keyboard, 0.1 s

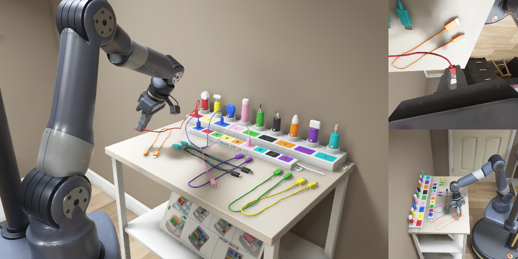R -176 395 1018, -45 87 18, -38 0 -93, 15. Base. Camera 481, 0 37 93, 100 0 0

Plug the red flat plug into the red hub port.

> d4 r1 s3 e4 x15
